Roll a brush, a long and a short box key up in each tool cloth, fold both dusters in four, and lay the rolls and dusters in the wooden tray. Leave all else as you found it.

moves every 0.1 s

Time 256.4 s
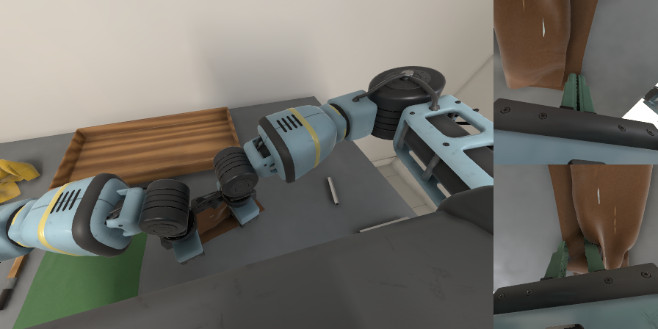C552 R495624301500600501444500583027e566547321 L468624283500600500544501410002e393571267 E486552

hold
R501502499499500500495
hold
R500502500500500499495
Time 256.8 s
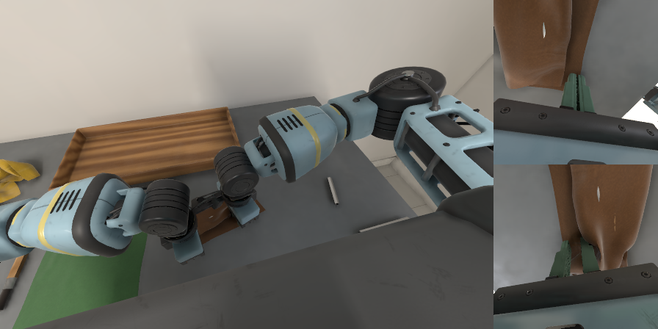C552 R495624301500600500444500583017e567547321 L468624283500600500544501410002e393571267 E486552

hold
R501502499499500500497
hold
R501502500500500500497
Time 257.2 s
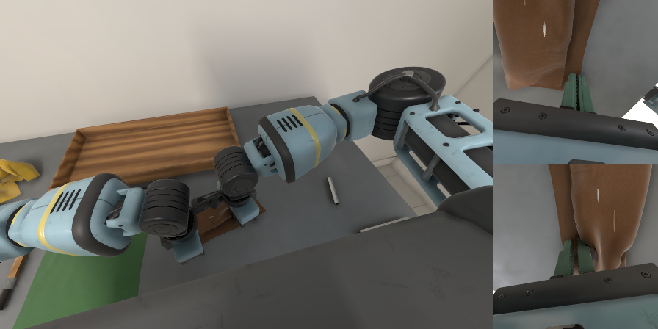C552 R495624301500600500444500583008e567547321 L468624283500600500544501410002e393571267 E486552

R500502500
R500502499499500499497
hold
R501503499
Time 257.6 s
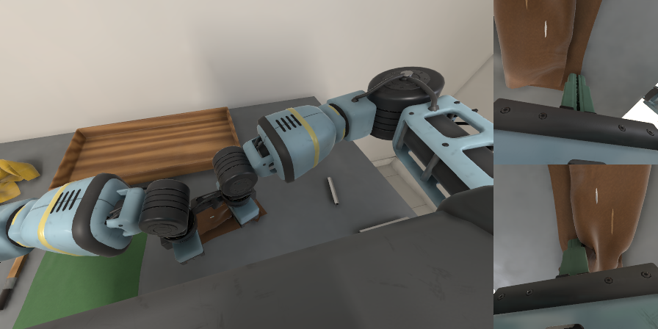C552 R495624301501600500444500583000e566547321 L468624283500600500544501410002e393571267 E486552

hold
hold
hold
R501502499
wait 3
R500503500500500500500
hold
hold
R501502500
hold
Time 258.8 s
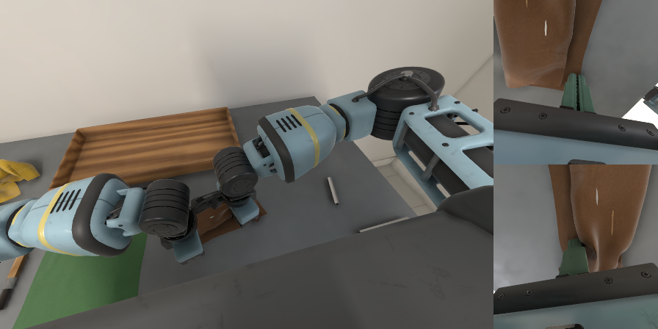C552 R495624301500600500444500583000e566547321 L468624283500600500544501410002e393571267 E486552

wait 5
R500500500500502500500
R500500500499503500500
hold
hold
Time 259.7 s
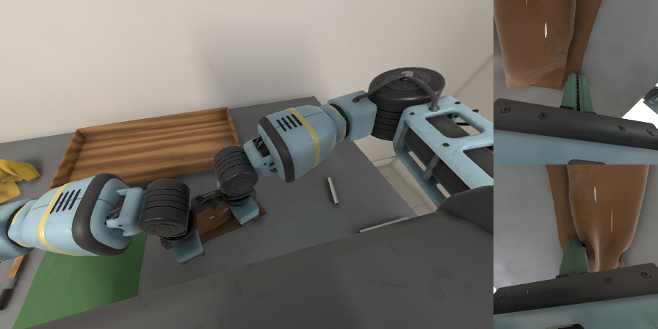C552 R495624301500600499446501584000e566547321 L468624283500600500544501410002e393571267 E486552

hold
R501500498501501501532
R502499496502501501500
R503499495502500501500
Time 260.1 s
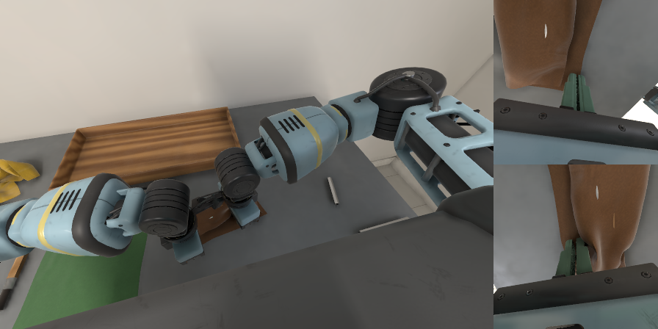C552 R496624300499600501447499585012e567547321 L468624283500600500544501410002e393571267 E486552

R503499495502500501500
R503500496502500501500
R502500497502500501500
R501500498
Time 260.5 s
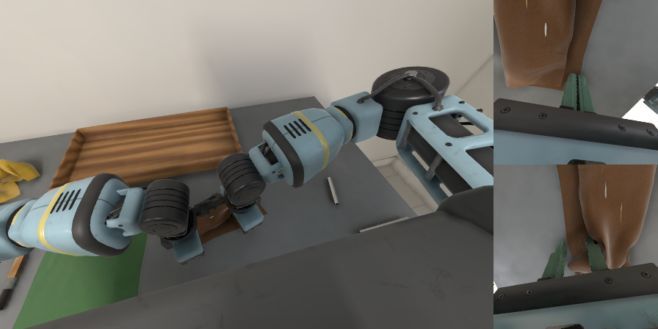C552 R497624298498600504447495585032e568547321 L468624283500600500544501410002e393571267 E486552

hold
hold
R500501500499500500500
R500502500
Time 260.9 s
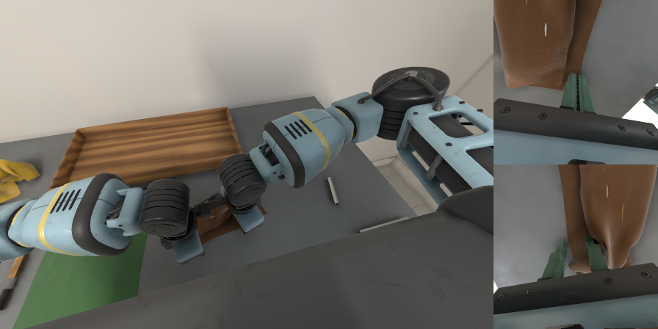C552 R497624298498600503447496585032e568547321 L468624283500600500544501410002e393571267 E486552

R500502501
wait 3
R500501500
R500502500
R500503500
R500504500
hold
hold
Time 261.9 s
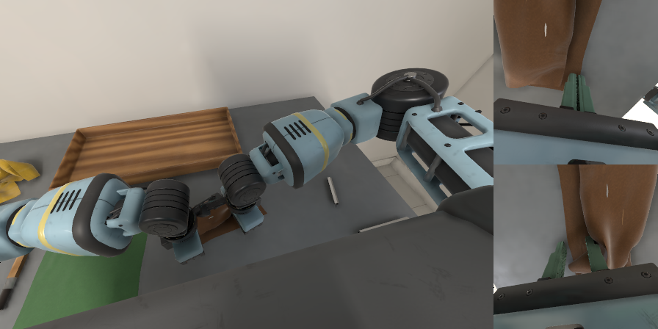C552 R497625298498600503447496585032e568548321 L468624283500600500544501410002e393571267 E486552

hold
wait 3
R500503500500500500495
hold
R500503501500500501495
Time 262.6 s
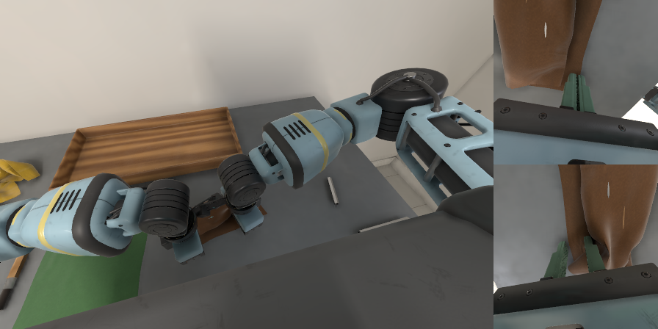C552 R497625298498600503447496585023e568548321 L468624283499600500544501410002e393571267 E486552

hold
R500503501500500500495
hold
R500504500500500500495
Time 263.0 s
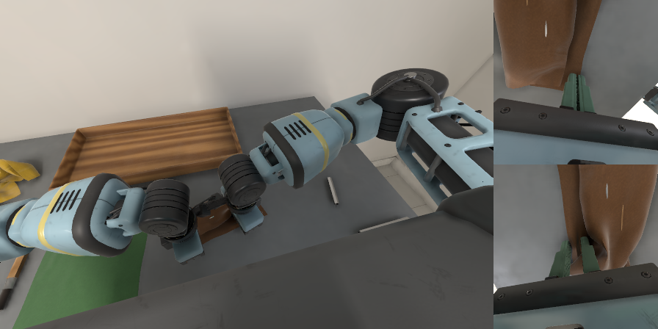C552 R497625299498600503447496585013e568548321 L468624283500600500544501410002e393571267 E486552

hold
R501504499500500500496
hold
R501503499499500499497
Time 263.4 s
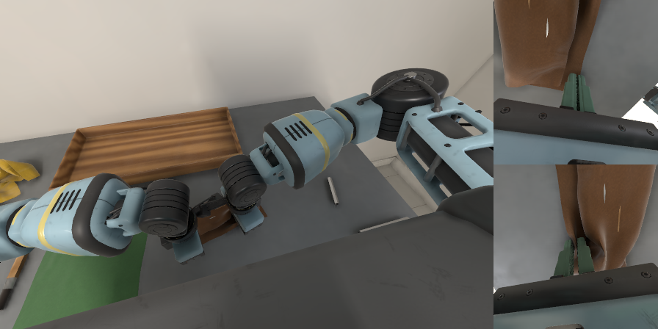C552 R497625299497600504447495585003e568548321 L468624283500600500544501410002e393571267 E486552

R501504499
R501504500499500500497
hold
hold
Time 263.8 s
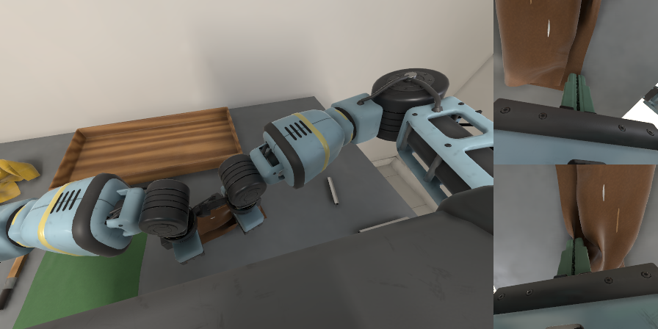C552 R497625299497600504447495585002e568548321 L468624283500600500544501410002e393571267 E486552

R501504499499500500505
hold
hold
hold
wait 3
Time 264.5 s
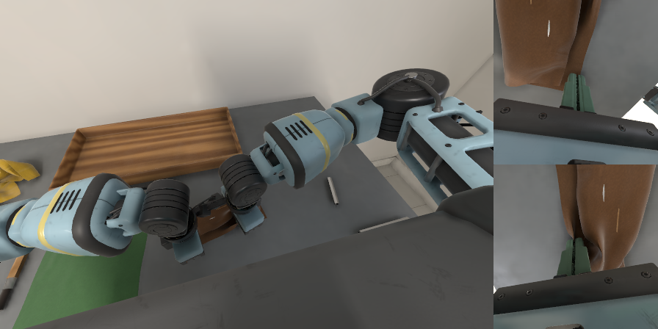C552 R497625299497600504447495585002e568548321 L468624283500600500544501410002e393571267 E486552

hold
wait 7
R501501500499501499500 L499500500
R501497500499502499500 L499497501499501500500
R501493500499503499500 L499492502499502500500
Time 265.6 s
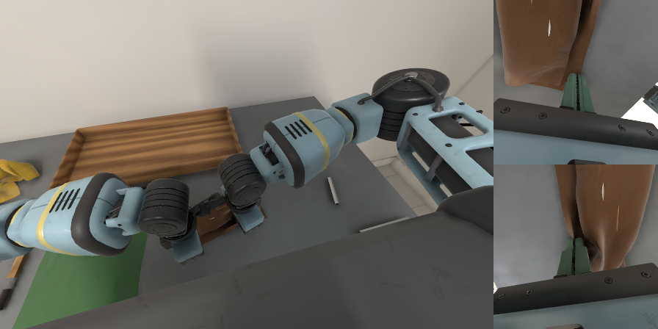C552 R497624298498600503448496585002e569547321 L467623283500600500543500410002e393570267 E486552

R501489500499503499500 L500488503500503500500
R501487501499504499500 L500487503500503500500
R501487501499504499500 L500487503500502500500
R501488501499504499500 L499487503500502500500
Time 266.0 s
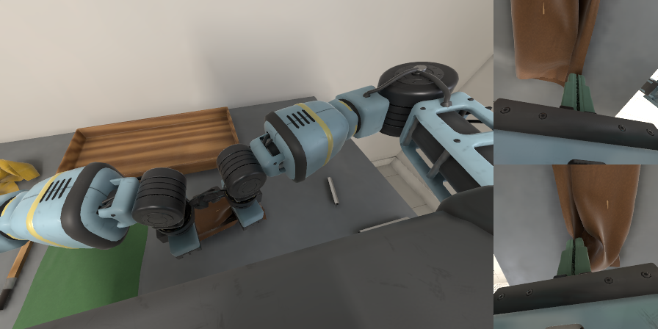C552 R497619299499600502453498588002e569545321 L467618284500600500540500408002e393567268 E486552

R500488501499504499500 L499487503500503500500
R500488500499504499500 L500488503500503500500
R501487500499504499500 L500488503500503500500
R501487501499503499500 L500488503
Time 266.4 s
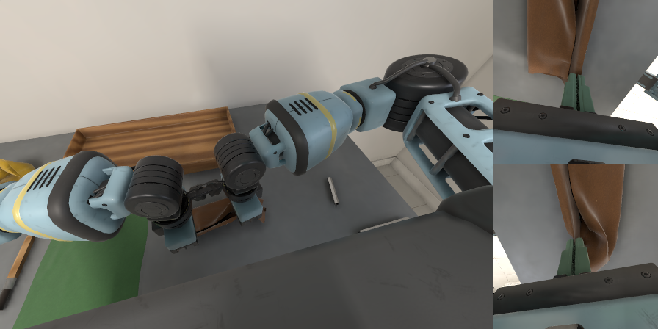C552 R498613299500600501458500591002e570542321 L467612286500600500536500407002e393564269 E486552

R501488501499503499500 L499488504500502500500
R501488501499504500500 L499488504499503500500
R500488500 L499487503
R500488501500503500500 L500487503500502500500
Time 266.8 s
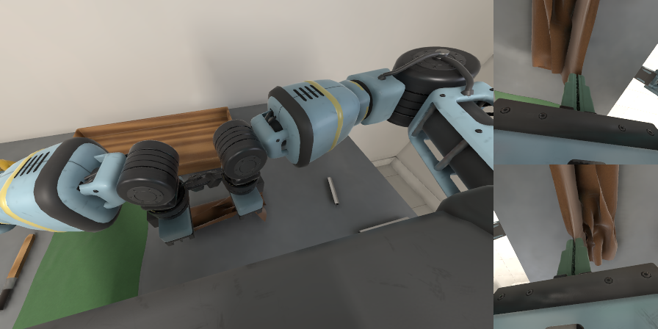C552 R498608299501600499463501593002e571539321 L467606287500600499533499406002e393561270 E486552

R501487501500503500500 L500488504
R501487501500503500500e502489499 L500488504500502500500
R501488500500503500500 L500488504500502500500
R501488501500503500500 L499488504500502500500
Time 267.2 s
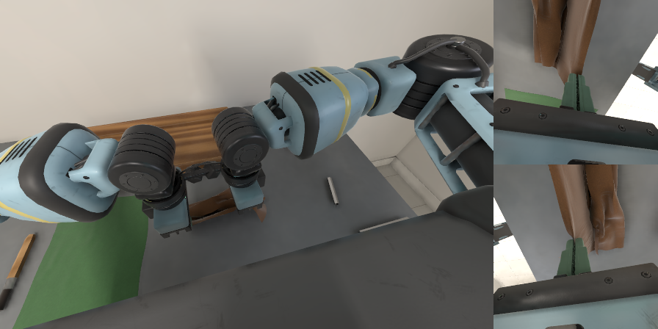C552 R498602300500600500467500594002e571535321 L467601289500600499530499405002e393558271 E486552

R501488501500503499500 L499488504500502500500
R501487501500503500500 L500487504500502500500
R500487500500503500500 L500487504500502500500
R501487500500504500500 L499488504500502500500e499487502
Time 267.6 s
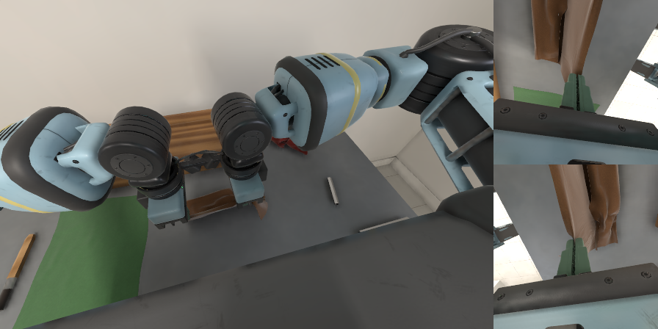C552 R498597300501600500472501596002e572532320 L467595291500600500527500404002e394554272 E486552

R501488501500503500500 L499489504500502500500e499483502
R500490501499502500500 L499490503500502500500e499484501
R500493500500502500500 L500493502e499487500
R501497500 L500497501
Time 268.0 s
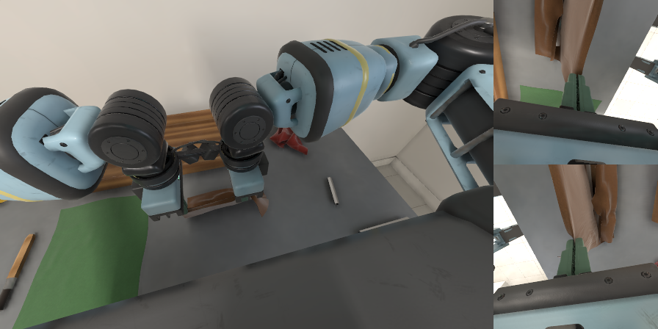C552 R498592300500600499476501597002e573530320 L466591292500600500525499403002e393548273 E486552

R500499500
R500500500
hold
hold
hold
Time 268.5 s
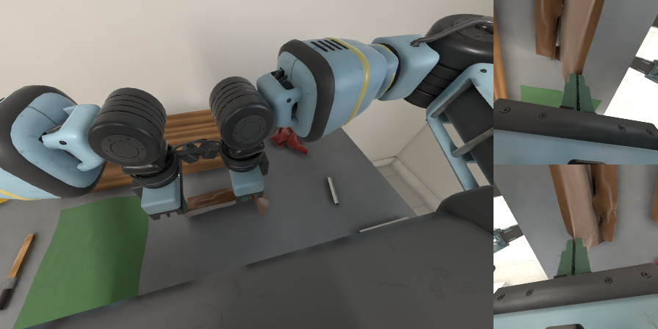C552 R499592300500600500476500597002e573530320 L466591292500600500525499403002e393547273 E486552

R499499503 L499499503
R499499508 L498499508
R498498512 L498498513
R497498515 L498498515
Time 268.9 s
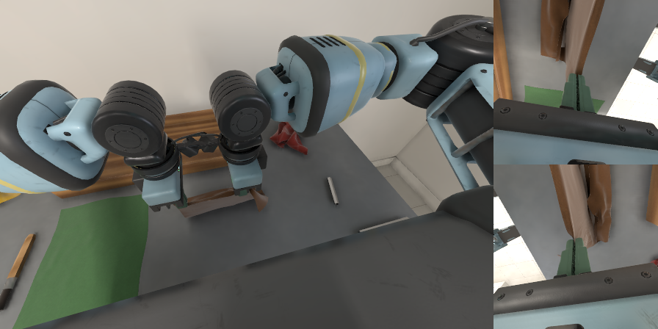C552 R498591304500600499476501597002e573530320 L466590296500600499525499403002e393547273 E486552

R496498517 L497498517
R496498517 L497499517
R496499517 L497499517
R496500517499500500500 L497500516500501500500
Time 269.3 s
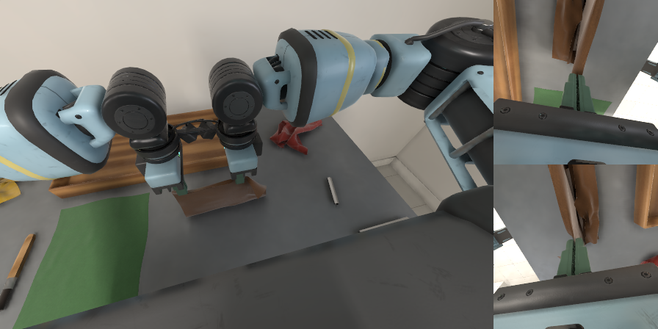C552 R496591312501600499476501597002e573531320 L464590304500600499525499403002e395547274 E486552

R497501516 L497502516498501500500
R497502516498500499500e497501501 L497503516497500500500
R497503516497500499500e495502501 L497503516497500499500
R497504516497500499500e496504501 L497503516498500499500
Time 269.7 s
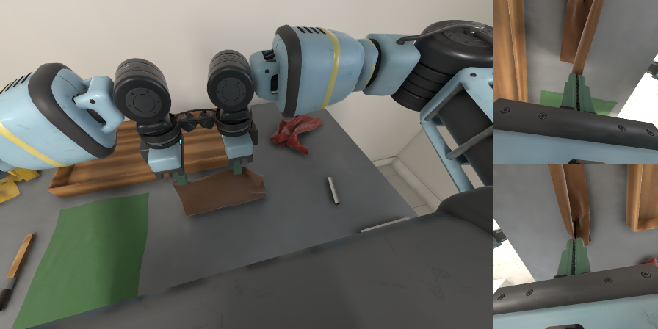C552 R495591319502600495476505597002e571532320 L463590311501600495524495403002e396547275 E486552

R497504516498500500500e497502500 L498504516498500499500
R497505515497500500500 L498506515497500500500
R497505515496500499500 L497506515497500499500
R497508514496500499500 L497508514496500499500
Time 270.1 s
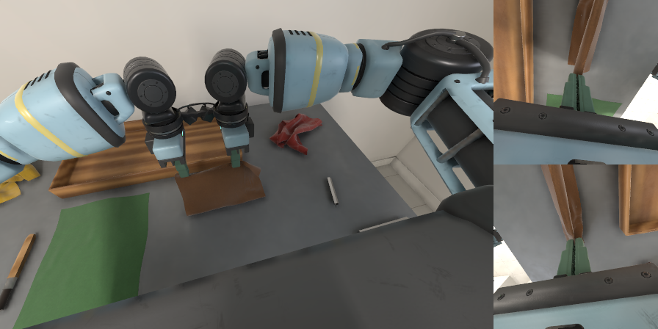C552 R493594326503599490476511596002e569534321 L461593318503599490524490403002e399549277 E486552

R497508514496500499500 L498508513495500499500
R498508513495500499500 L498508513495500499500
R498509513495500499500 L498509513495500499500
R497509513496500499500 L498510512496500499500
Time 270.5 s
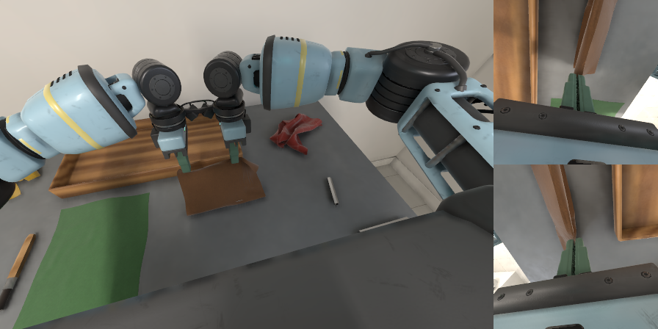C552 R492598331504598482476518595002e565538321 L460597323504598482524482405002e403551279 E486552

R497511512496500499500 L497511512496500499500
R498511511497500499500 L497511511497500499500
R498512510498500499500 L498512511498500500500
R498513510498500499500 L499513510498500500500
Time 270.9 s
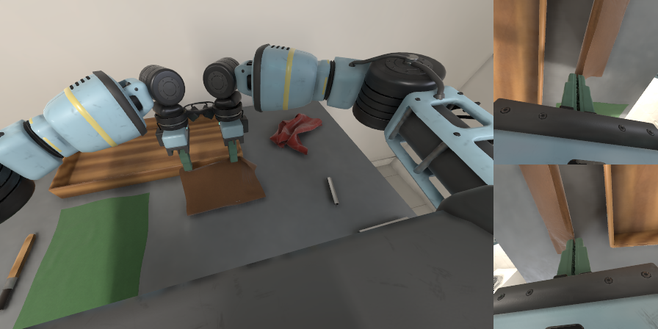C552 R491603336506597478476523594002e561542321 L459602328505597478523477406002e408553281 E486552

R498514510 L498513510
R498513510498500500500 L498513509499500499500
R498510508 L499511507498500499500
R499507505499500500500 L499508505
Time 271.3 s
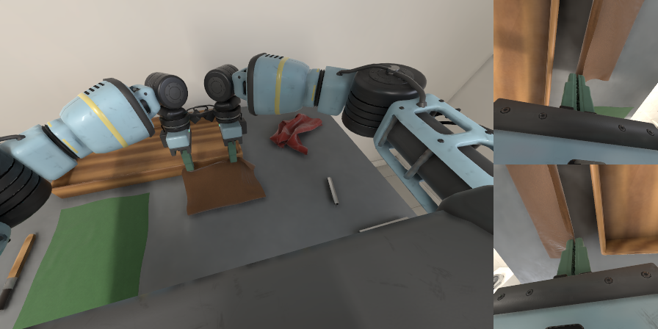C552 R491608340506597475476526594002e557545321 L458608332506597475523474406002e411555282 E486552

R500504502
L500501501
hold
hold
R500500501
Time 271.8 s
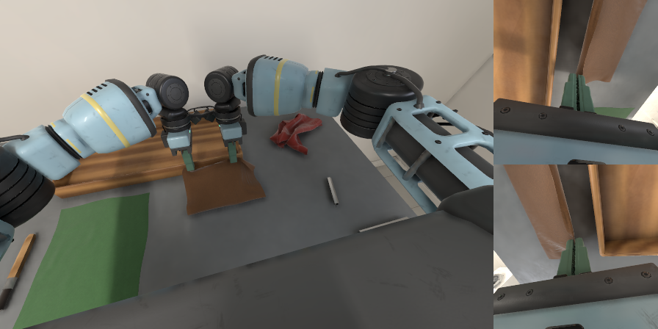C552 R491609340506597475476526594002e556546321 L458608332506597475523474406002e412556282 E486552

R499502502503500500500 L499503501503500501500
R499505503506500501500 L499505502506500502500e492497498
R499506503507501502500e507496501 L499506502507500502500e492498498
R500505502506500502500 L500505502506500501500
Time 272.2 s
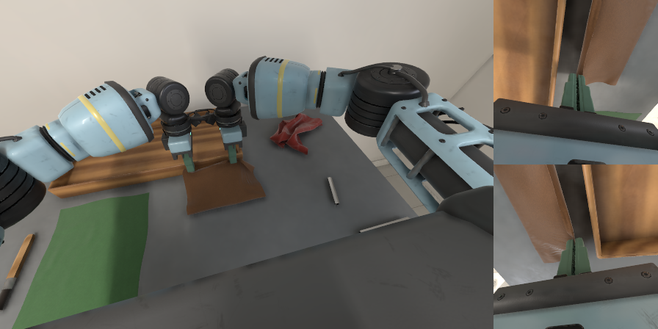C552 R490611341505598483476517596002e558545321 L458610333504598483524483404002e410555281 E486552

R500504502505500502500 L500505502505499501500
R499507501505500501500 L499506502505500501500
R499506501 L500505501
R500505499 L500505499
